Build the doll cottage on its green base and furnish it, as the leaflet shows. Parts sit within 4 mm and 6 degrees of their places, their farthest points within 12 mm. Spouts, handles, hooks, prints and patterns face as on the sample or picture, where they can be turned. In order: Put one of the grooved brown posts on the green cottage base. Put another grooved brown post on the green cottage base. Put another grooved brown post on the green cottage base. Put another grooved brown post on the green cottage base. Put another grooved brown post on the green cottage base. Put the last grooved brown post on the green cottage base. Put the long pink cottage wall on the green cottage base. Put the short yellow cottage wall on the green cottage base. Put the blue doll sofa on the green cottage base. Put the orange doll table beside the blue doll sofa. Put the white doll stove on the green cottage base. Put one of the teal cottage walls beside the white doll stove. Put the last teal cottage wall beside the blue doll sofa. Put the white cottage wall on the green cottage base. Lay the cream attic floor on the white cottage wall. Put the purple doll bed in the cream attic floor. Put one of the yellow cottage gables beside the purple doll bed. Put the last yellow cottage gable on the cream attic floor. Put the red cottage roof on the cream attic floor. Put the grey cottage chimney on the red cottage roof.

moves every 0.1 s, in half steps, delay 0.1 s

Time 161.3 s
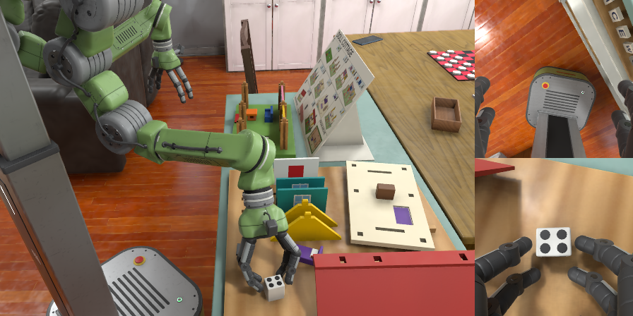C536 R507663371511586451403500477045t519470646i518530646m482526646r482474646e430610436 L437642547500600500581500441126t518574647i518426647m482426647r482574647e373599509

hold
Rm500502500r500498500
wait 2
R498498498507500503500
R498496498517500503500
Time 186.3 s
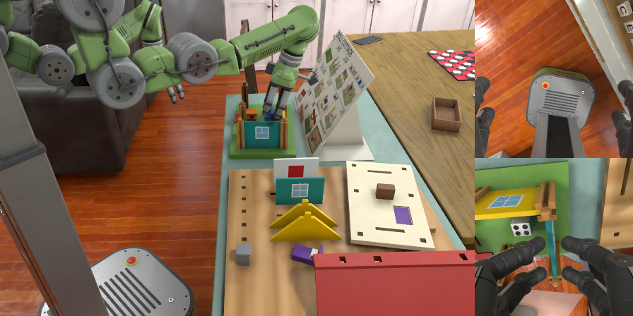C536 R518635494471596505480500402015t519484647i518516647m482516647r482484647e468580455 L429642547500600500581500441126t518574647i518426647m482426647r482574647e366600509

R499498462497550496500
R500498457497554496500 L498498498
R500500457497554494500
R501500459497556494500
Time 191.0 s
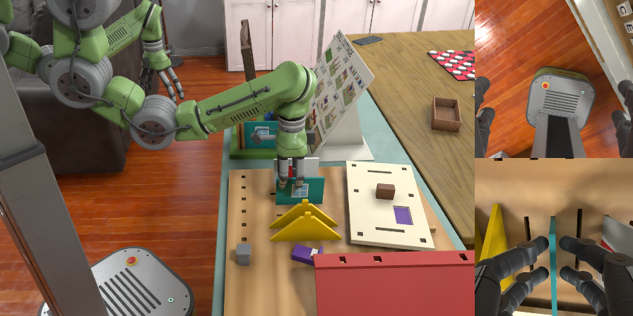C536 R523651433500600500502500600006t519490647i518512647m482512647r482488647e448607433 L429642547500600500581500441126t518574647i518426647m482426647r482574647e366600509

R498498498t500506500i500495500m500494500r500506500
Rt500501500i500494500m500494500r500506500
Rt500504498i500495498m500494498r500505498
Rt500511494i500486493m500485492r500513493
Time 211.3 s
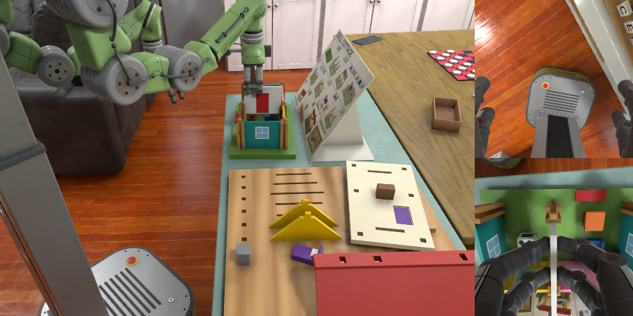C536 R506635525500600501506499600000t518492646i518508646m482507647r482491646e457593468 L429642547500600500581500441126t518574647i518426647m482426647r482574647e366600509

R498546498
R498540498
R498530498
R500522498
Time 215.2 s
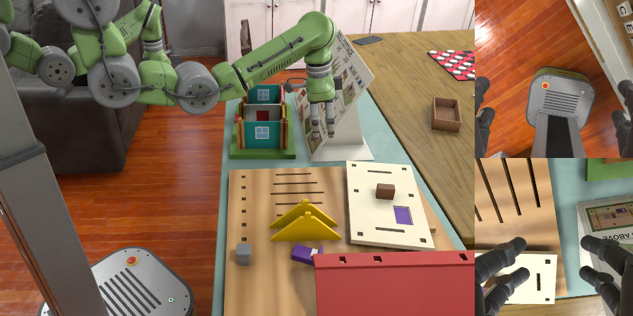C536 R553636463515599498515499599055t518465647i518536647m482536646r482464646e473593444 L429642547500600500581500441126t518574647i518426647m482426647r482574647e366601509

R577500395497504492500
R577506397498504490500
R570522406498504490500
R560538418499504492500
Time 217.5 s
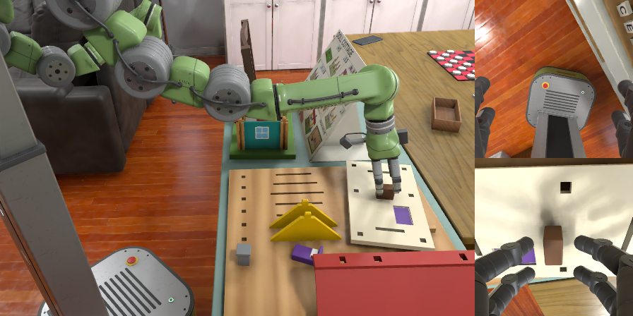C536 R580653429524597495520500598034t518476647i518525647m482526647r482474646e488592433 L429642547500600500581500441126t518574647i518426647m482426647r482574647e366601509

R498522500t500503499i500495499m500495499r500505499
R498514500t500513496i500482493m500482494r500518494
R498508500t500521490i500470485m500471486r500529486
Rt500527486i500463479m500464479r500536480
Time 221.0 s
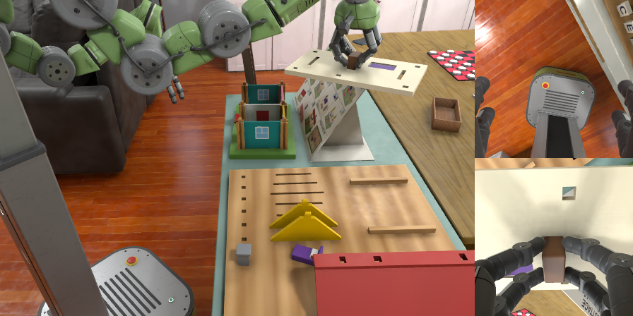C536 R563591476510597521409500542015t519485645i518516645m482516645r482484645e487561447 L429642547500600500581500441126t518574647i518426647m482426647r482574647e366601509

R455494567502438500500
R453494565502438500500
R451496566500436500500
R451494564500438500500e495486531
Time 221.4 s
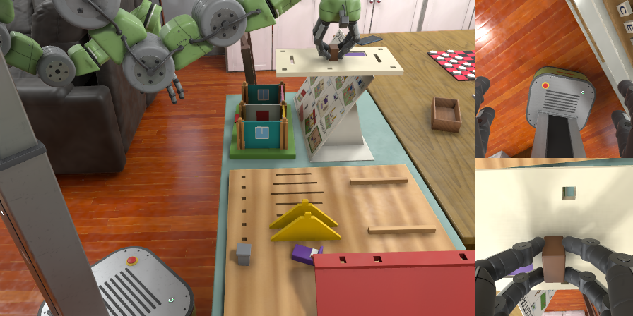C536 R553591491499597524400500495015t519485645i518516645m482516645r482484645e485556453 L429642547500600500581500441126t518574647i518426647m482426647r482574647e366601509

R448494562500438500500e496490533 Le502502502
R446496561500436500500e494488534 Le502504502
R444498561500436500500e492488536 Le502504502
R442506559500438500500
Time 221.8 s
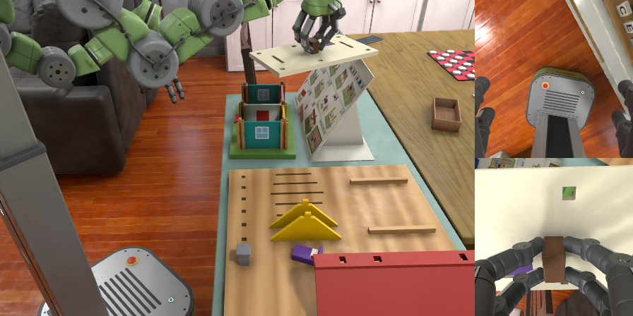C536 R541591505488597521414500450015t519485645i518516645m482516645r482484645e483554460 L429642547500600500581500441126t518574647i518426647m482426647r482574647e366601509

R439520558500438500500e486504535
R437536556500436500500
R437558554500436500500e480536536 Le500494500
R435572554502438500500e478546534
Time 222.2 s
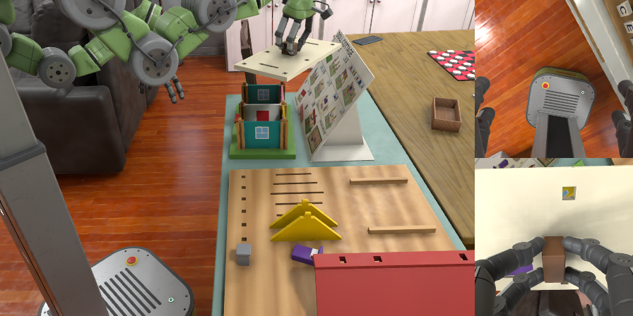C536 R528600518480597512447499415015t519485645i518516645m482516645r482484645e479558468 L429642547500600500581500441126t518574647i518426647m482426647r482574647e366601509

R436582548500442500500
R441582543500446500500
R451582533502458500500
R463580523502472500500
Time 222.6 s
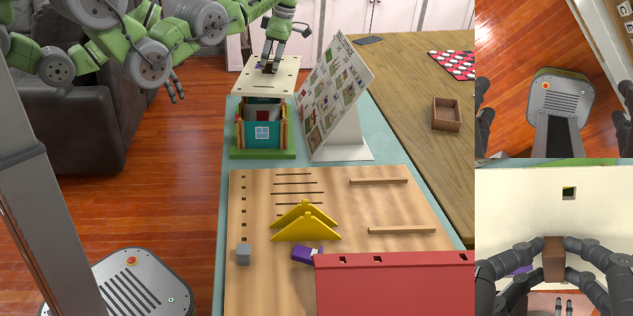C536 R516619527476597503484499401015t519485645i518516645m482516645r482484645e473568474 L429642547500600500581500441126t518574647i518426647m482426647r482574647e366601509

R479566510502484500500
R491550504
R498528498
R500510498500500500500
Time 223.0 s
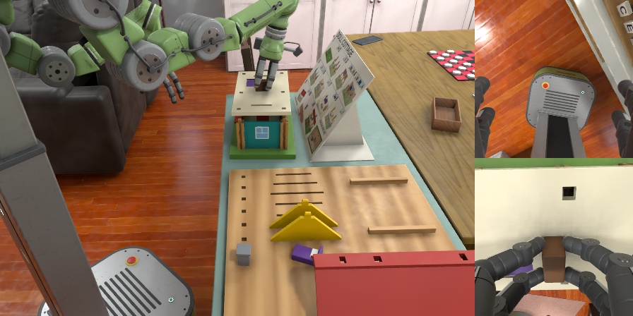C536 R513631529476597502492500400015t519485645i518516645m482516645r482484645e472575475 L429642547500600500581500441126t518574647i518426647m482426647r482574647e366601509

R498500498
R498496498
hold
hold
hold
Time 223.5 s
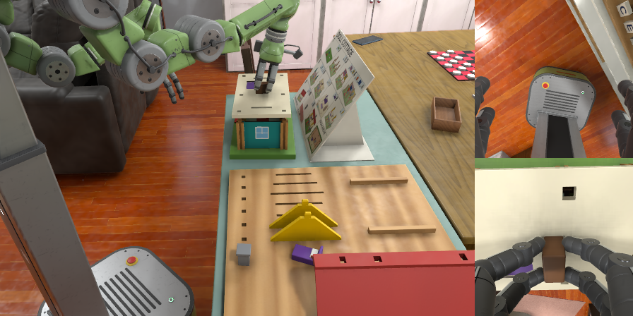C536 R513632529476597501492499400015t519485645i518516645m482516645r482484645e472575475 L429642547500600500581500441126t518574647i518426647m482426647r482574647e366601509

Rm500464478
R499496496
hold
R497496496
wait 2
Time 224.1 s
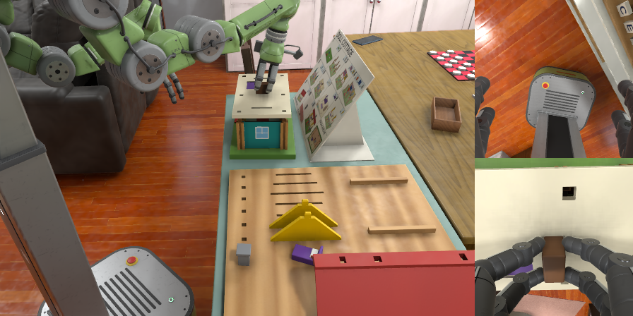C536 R513632528476597501492499400015t519485645i518516645m482516645r482484645e472576475 L429642547500600500581500441126t518574647i518426647m482426647r482574647e366601509

R500498498
R502502498
R502504498
R500504498
R500504498
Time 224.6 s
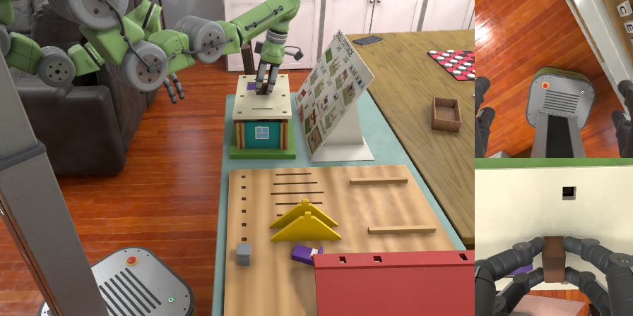C536 R514633528476597501492499400015t519485645i518516645m482516645r482484645e472576475 L429642547500600500581500441126t518574647i518426647m482426647r482574647e366601509

R500504498
R498504498
R498506498
R498508498
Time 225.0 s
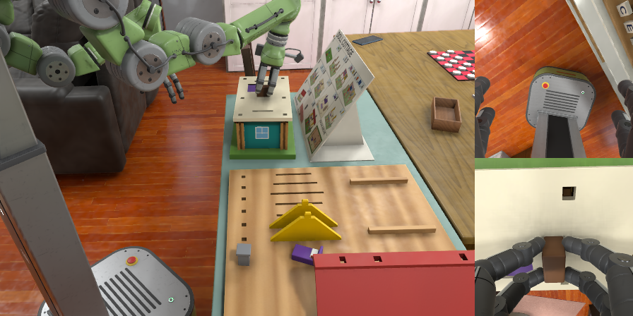C536 R514635528476597502492500400015t518485645i518516645m482516645r482484645e472577475 L429642547500600500581500441126t518574647i518426647m482426647r482574647e366601509

R498510498
R498508498
R498506498
hold
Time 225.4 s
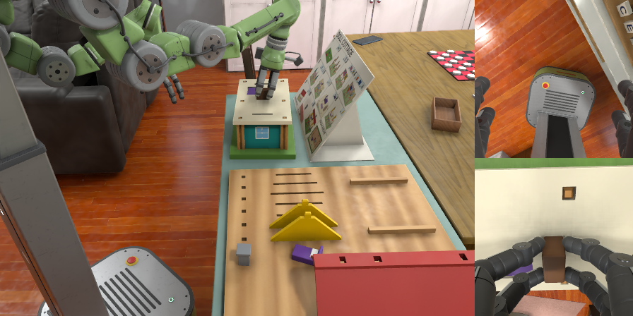C536 R514637528476597502492500400015t518485645i518516645m482516645r482484645e472578475 L429642547500600500581500441126t518574647i518426647m482426647r482574647e366601509

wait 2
Rt500519491i500472486m500472485r500527486
R498500498t500507497i500490496m500489496r500510496
Rt500499500i500500501m500500501r500500501
Rt500499500i500501500m500501500r500499500
Rt500499500i500501500m500501500r500499500
Rt500498499i500502499m500502499r500498499
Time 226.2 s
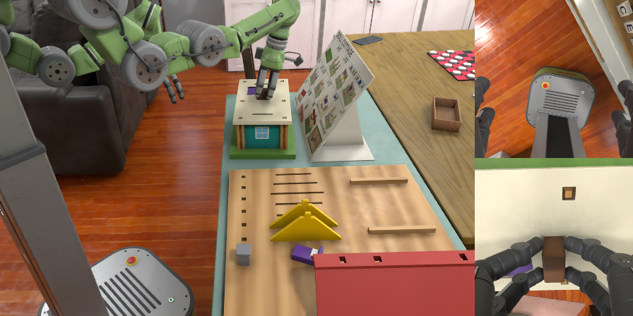C536 R514637528476597502492500400020t518482646i518518646m482518646r482482646e472578475 L429642547500600500581500441126t518574647i518426647m482426647r482574647e366601509

Rt500497500i500503500m500503500r500497500
Rt500497500i500503500m500503500r500497500
Ri500503500
Rt500498501m500502501r500497501
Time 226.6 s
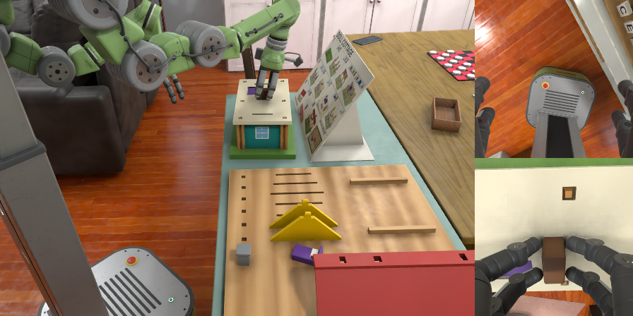C536 R514637528476597501492500400027t518479646i518522646m482521646r482479646e472578475 L429642547500600500581500441126t518574647i518426647m482426647r482574647e366601509

Rt500498501i500502501m500502501
Rt500498501i500502501m500502501r500498501
hold
Rt500499500m500501500r500499500
Rm500501500
R498494498t500496500i500504500m500505500r500496500
R498486498t500496500r500496500
R500472498
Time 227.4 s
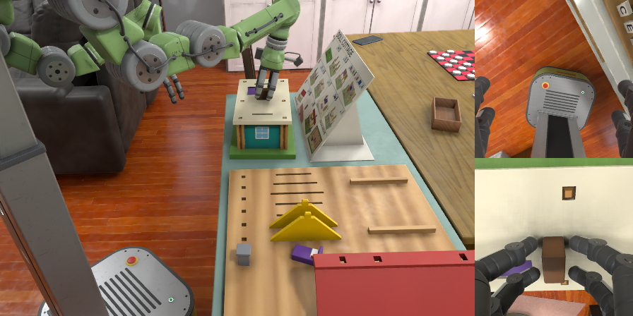C536 R514636528476597502492500400034t518475646i518525647m482525647r482475646e472578475 L429642547500600500581500441126t518574647i518426647m482426647r482574647e366601509

R500456498
R499452492500502502500
R500464480500506502500
R505480459500514500500
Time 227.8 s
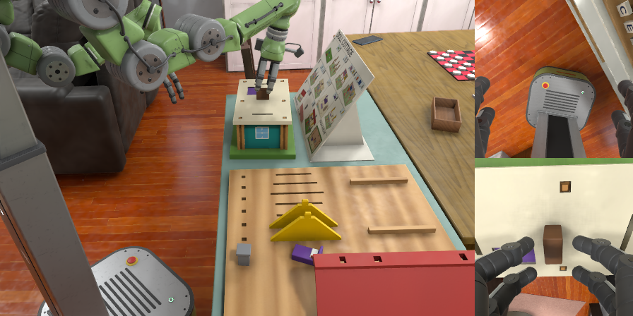C536 R514628527475597502491500400038t518473646i518527647m482528647r482473646e472574473 L429642547500600500581500441126t518574647i518426647m482426647r482574647e366601509

R508492431500526500500
R513498402500538500500
R515500381500546500500
R515498371500550502500e472510422 Le502502502
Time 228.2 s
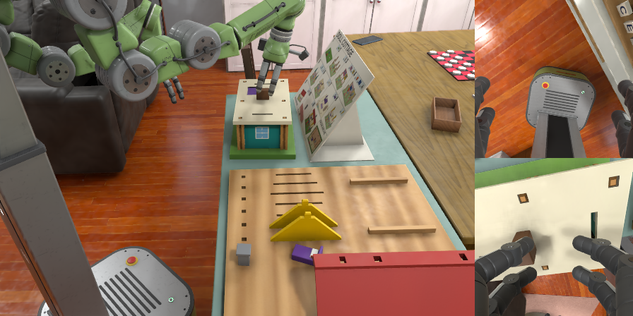C536 R516627511477597508468501405039t518473646i518527647m482528647r482473646e467578459 L429642547500600500581500441126t518574647i518426647m482426647r482574647e366601509

R517500367498552502500
R519500367498552502500
R519502367498552502500
R519500367498552500500
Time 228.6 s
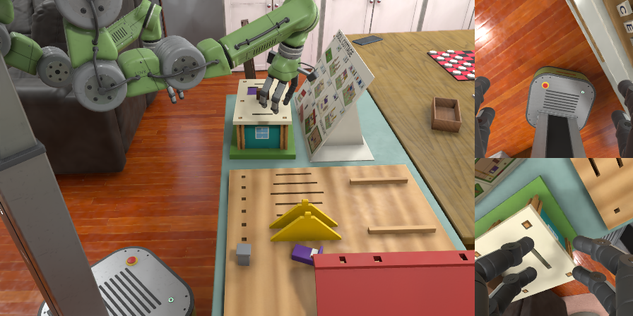C536 R521626482481597517434501424039t518473646i518527647m482528647r482473646e460581444 L429642547500600500581500441126t518574647i518426647m482426647r482574647e366601509

R517500367498550500500e481518453
R517500367498552500500 Le500496500
R517500367498552500500
R519498367498552500500
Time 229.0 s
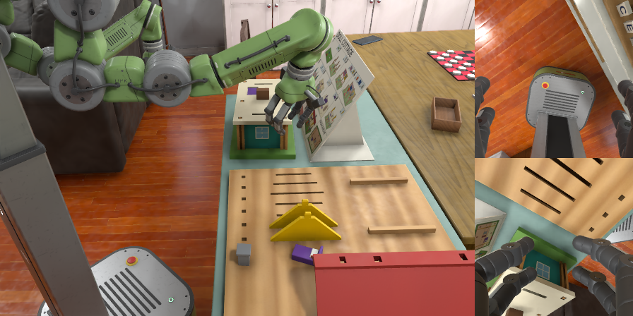C536 R525626453489597523410501455039t518473646i518527647m482528647r482473646e457584434 L429642547500600500581500441126t518574647i518426647m482426647r482574647e366600509

R517500367498552502500
R519500367498552500500
R519500367498552500500
R517506367498552500500
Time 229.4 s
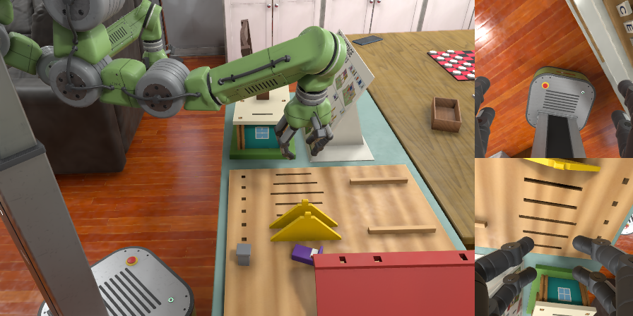C536 R529627425498597526400500493039t518473646i518527647m482528647r482473646e459585425 L429642547500600500581500441126t518574647i518426647m482426647r482574647e366601509

R517516369498552500500e516510454
R515534381498548498500e515518457 Le500498500
R513556400498540498500
R509572427498530498500
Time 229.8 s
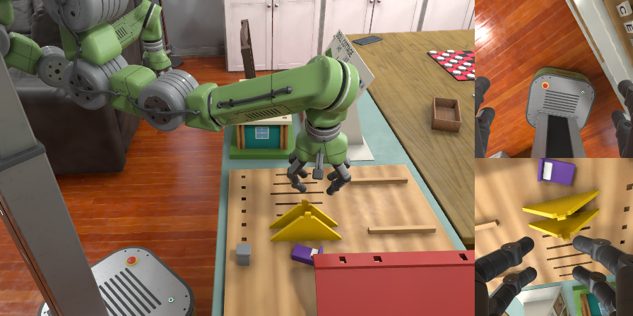C536 R533632398507597525404499529039t518473646i518527647m482528647r482473646e462589415 L429642547500600500581500441126t518574647i518426647m482426647r482574647e366600509

R506580454500518498500
R502578477500510498500
R499566492498504498500
R498544500
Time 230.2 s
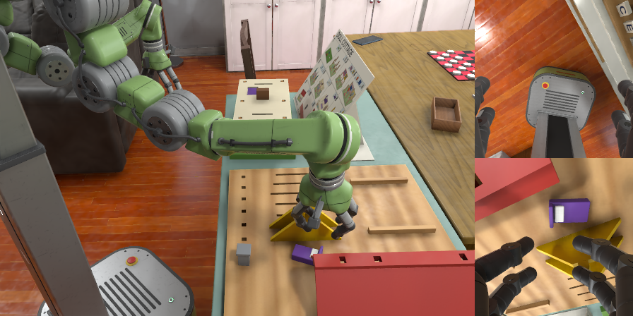C536 R535649389510596524409499541039t518473646i518527647m482528647r482473646e462597413 L429642547500600500581500441126t518574647i518426647m482426647r482574647e366600509

R498524502
R498508500
hold
R498500500
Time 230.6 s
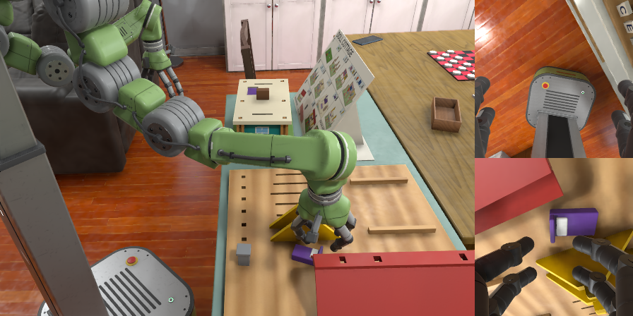C536 R535654389510597523409500541039t518473646i518527647m482528647r482473646e462598413 L429642547500600500581500441126t518574647i518426647m482426647r482574647e366600509

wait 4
R496498501
hold
hold
hold
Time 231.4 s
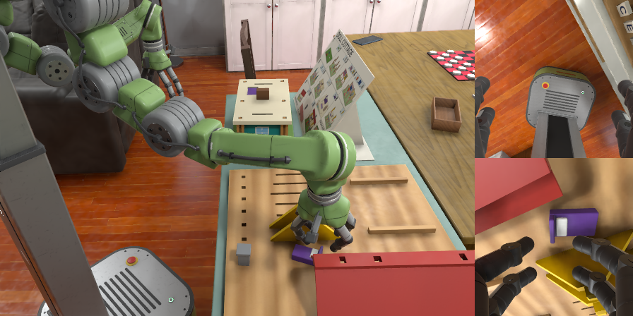C536 R535654390510597523409500541039t518473646i518527647m482528647r482473646e462599414 L429642547500600500581500441126t518574647i518426647m482426647r482574647e366600509

R498506500t500505500i500495500m500495500r500505500
R500514500
R500520498t500505500i500495500m500495500
R498522498t500505500i500495500m500495500r500505500
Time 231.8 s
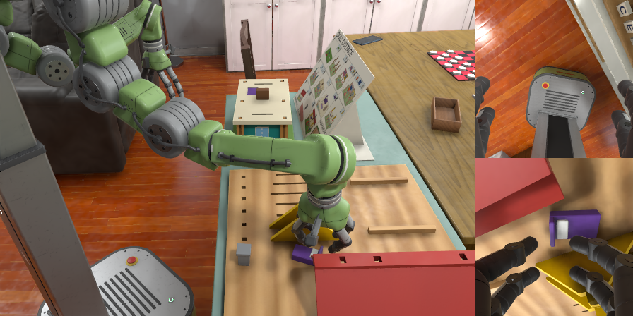C536 R535657389510597523409500541029t518477646i518523647m482524647r482477646e462599413 L429642547500600500581500441126t518574647i518426647m482426647r482574647e366600509

R498518500t500505500i500495500m500495500r500505500
R498510500t500505500i500495500m500495500
R498504500t500505500i500495500m500495500r500505500
Rt500505500i500495500m500495500r500505500
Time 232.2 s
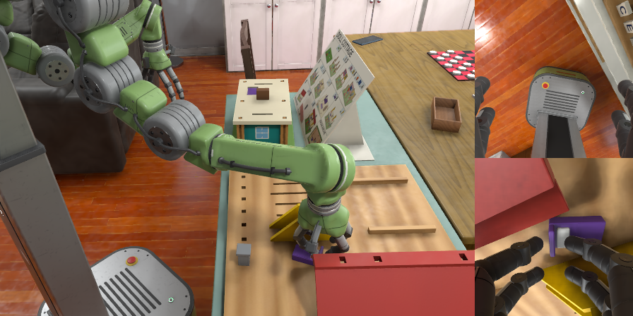C536 R535660390510597524409500541018t518484646i518518647m482518647r482482646e462600414 L429642547500600500581500441126t518574647i518426647m482426647r482574647e366600509

Rt500505500i500501500m500495500r500505500
Rt500505500i500501500m500495500r500505500
Rt500505500m500495500r500505500
Rt500499500m500495500r500505500
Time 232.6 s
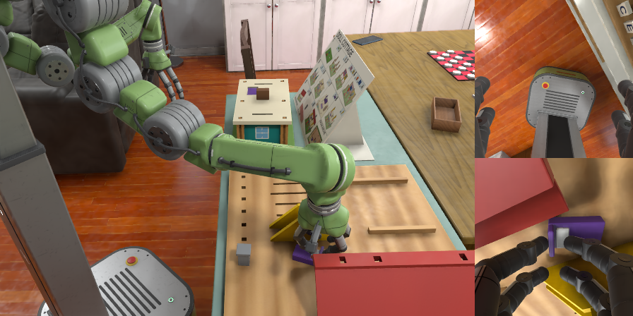C536 R535660389510597523409500541014t518489647i518519647m482512647r482488647e462600413 L429642547500600500581500441126t518574647i518426647m482426647r482574647e366600509

Rm500495500r500505500
Ri500499500m500495500r500505500
Rm500495500r500505500
Rt500507497i500491497m500491496r500508496
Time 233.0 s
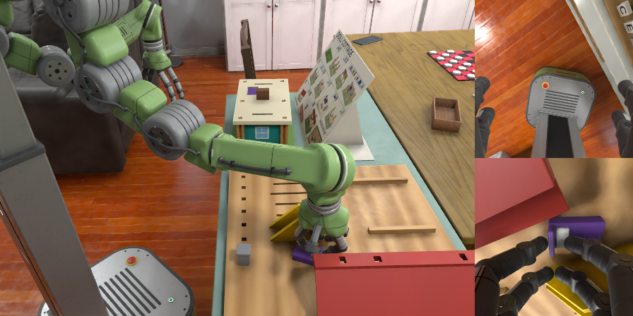C536 R535660390510597523409500541015t518487647i518518647m482507647r482493647e462600413 L429642547500600500581500441126t518574647i518426647m482426647r482574647e366600509

Rt500520491i500473488m500475485r500525485
Rt500529483i500459475m500462471r500538471
R496498499t500527484i500460476m500465473r500535474
R492500499500496498500t500522488i500465481m500470480r500529480
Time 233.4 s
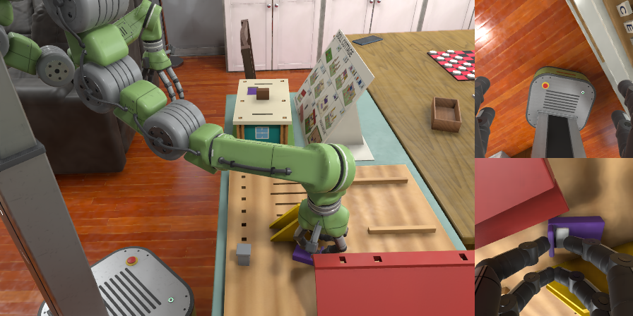C536 R535660389510597524409500541011t519490645i518518646m482505645r482495645e462600413 L429642547500600500581500441126t518574647i518426647m482426647r482574647e366600509

R486500499500492498500t500518491i500469485m500474484r500526484
R471502497500486500500t500516492i500472486m500476486r500523486
R460502495500480500500t500515494i500473488m500478488r500522488
R454502494500478498500t500514494i500475489m500479489r500520489
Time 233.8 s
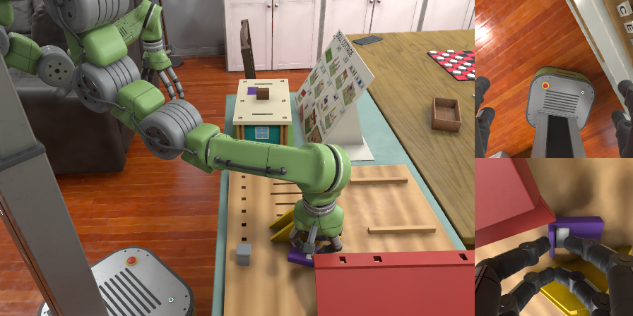C536 R530660389508597524405500531012t519490646i518518647m482505646r482495645e459600414 L429642547500600500581500441126t518574647i518426647m482426647r482574647e366600509

R452502492500476498500t500513494i500476489m500480489r500519489
R454500494502478500500i500477490m500481490r500519490
R461500497500482500500r500518490
R475500498500488500500t500513494i500478491m500482490
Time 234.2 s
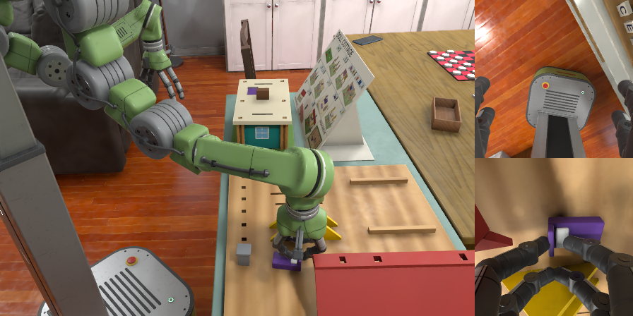C536 R521660388505597525401500516012t519490646i518518647m482505646r482495645e455600415 L429642547500600500581500441126t518574647i518426647m482426647r482574647e366600509

R487502498
R494502499
R496500501500498500500r500517491
R496500501
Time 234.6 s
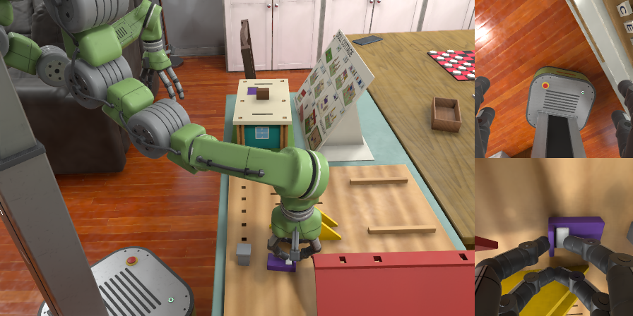C536 R520660387503597525401500514012t519490646i518518647m482505646r482495645e454600415 L429642547500600500581500441126t518574647i518426647m482426647r482574647e366600509

hold
Rt500507497i500488495m500490495r500510495
Rt500501500i500499500m500499500r500501500
Rt500499500i500501500m500501500r500499500
Rt500498500i500502500m500501500r500499500
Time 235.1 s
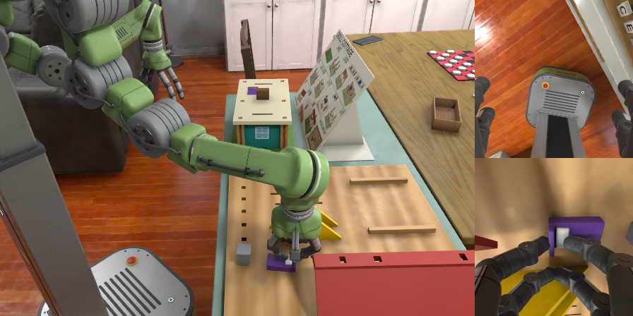C536 R520660387503597525401500513013t519489647i518518647m482506646r482494646e454600415 L429642547500600500581500441126t518574647i518426647m482426647r482574647e366600509

Rt500498500i500503500m500502500r500498500
Rt500497500i500504500m500502500r500498500
Rt500492500i500509500m500512500r500489500
Rt500492500i500510500m500513500r500487500
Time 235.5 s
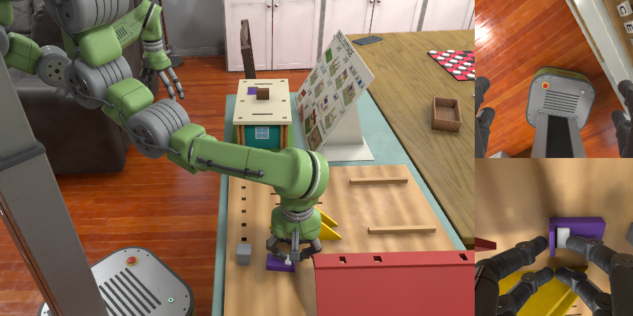C536 R520660387503597525401500513022t519484647i518523647m482510646r482490646e454600415 L429642547500600500581500441126t518574647i518426647m482426647r482574647e366600509

Ri500505500
Ri500499500m500506500
Rt500499500i500496500r500497501
Ri500495500
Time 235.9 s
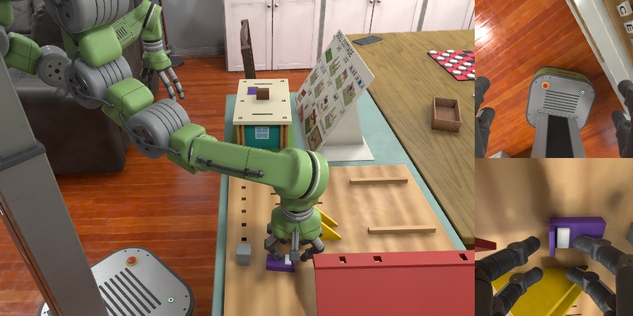C536 R520660387503597525401500513031t519479647i518526647m482521646r482479646e454600415 L429642547500600500581500441126t518574647i518426647m482426647r482574647e366600509

Ri500496500
hold
hold
R498492500t500495500i500504500m500505500r500495500
R498482500t500489500i500510500m500511500r500489500
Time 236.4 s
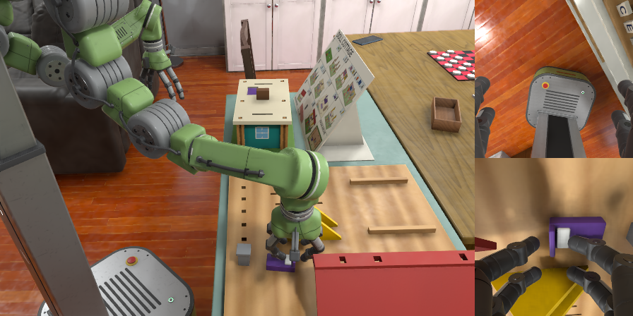C536 R520660387503597525401500513028t519478647i518522647m482522646r482478647e454600415 L429642547500600500581500441126t518574647i518426647m482426647r482574647e366600509

R496466503500504500500t500484500i500515500m500516500r500484500
R494452503500508500500t500483500i500518500m500518500r500482500
R491456506498516500500t500487500i500514500m500514500r500486500
R488470510496526501500m500509500
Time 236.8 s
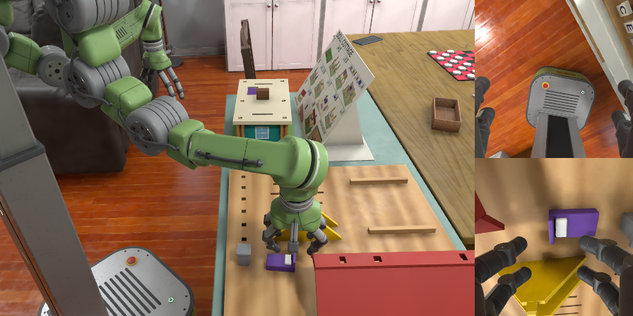C536 R519652388505597525402500518062t519460647i518539647m482539647r482461647e452598416 L429642547500600500581500441126t518574647i518426647m482426647r482574647e366600509

R484484515494536501500
R482494515492546503500
R482498513493550505500
R484500511495552505500
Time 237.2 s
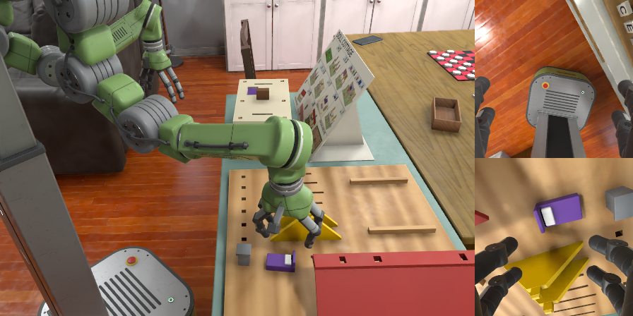C536 R516649391510598518411500546072t519455647i518544647m482545647r482455647e446601422 L429642547500600500581500441126t518574647i518426647m482426647r482574647e366600509

R485500507495552505500
R487498504493552505500
R490498500493552507500
R491500497495552507500
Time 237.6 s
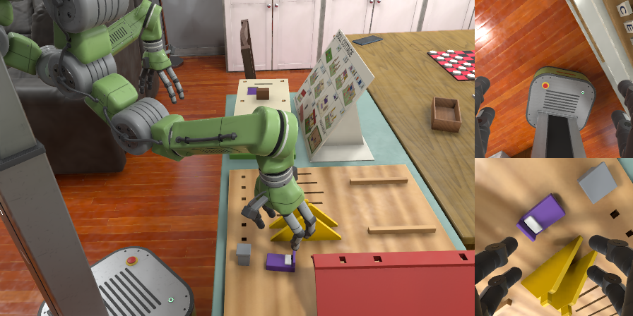C536 R514650392511599508436500577073t519455647i518544647m482545647r482455647e442604425 L429642547500600500581500441126t518574647i518426647m482426647r482574647e366600509

R493498493497552507500
R492498491497552509500
R494498487497552509500
R495500483497552509500
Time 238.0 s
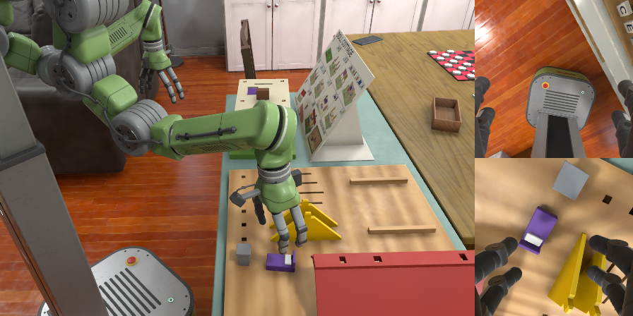C536 R512649390507600502471500596073t519455647i518544647m482545647r482455647e443605425 L429642547500600500581500441126t518574647i518426647m482426647r482574647e366600509

R496500480499550508500
R498504480499544506500
R499514484499534506500
R498524488501524504500
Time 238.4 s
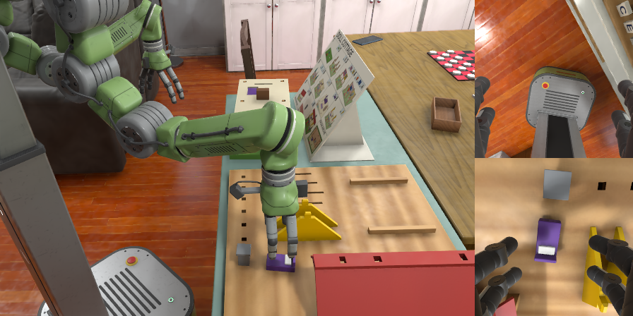C536 R512651386502600500506500600073t519455647i518544647m482545647r482455647e446606423 L429642547500600500581500441126t518574647i518426647m482426647r482574647e366600509

R499522492500514502500
R499514496
R498506500
hold
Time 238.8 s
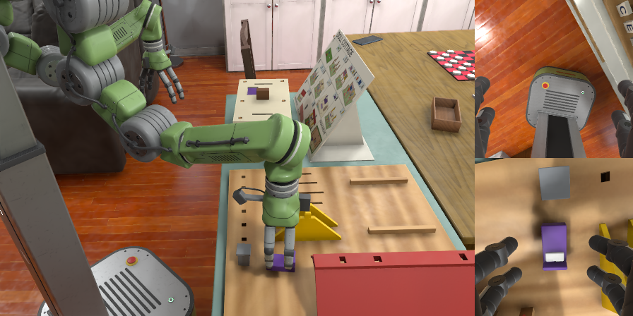C536 R512655384500600500515500599073t519455647i518544647m482545647r482455647e447607422 L429642547500600500581500441126t518574647i518426647m482426647r482574647e366600509

hold
R498506500t500506500i500495500m500494500r500505500
R498516500t500511500i500489500m500489500r500511500
R498524500t500512500i500488500m500488500r500511500
